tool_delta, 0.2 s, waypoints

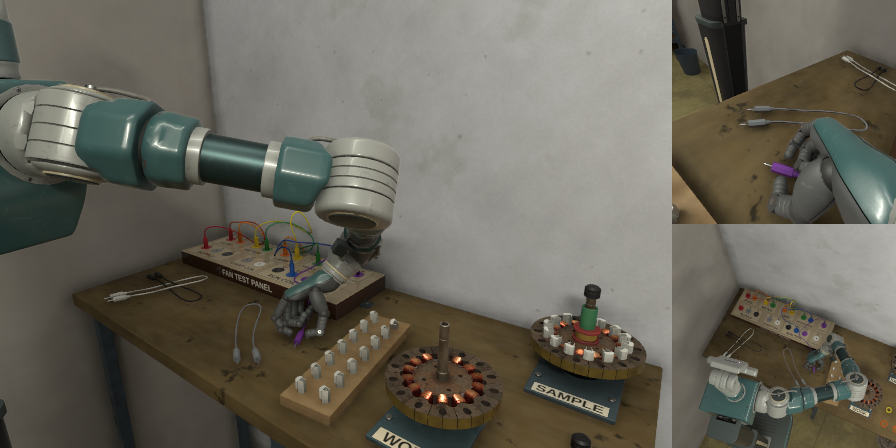R -84 432 710, -10 89 -45, -98 0 22, 12, tips 17 28 107, 18 66 107, 7 44 74, -10 40 66, -22 39 60. Base. Camera 439, -1 28 96, 100 3 0

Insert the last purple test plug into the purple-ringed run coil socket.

R496500507500500500500t500500500i500500500m500500500r500500500l500500500 B500500500
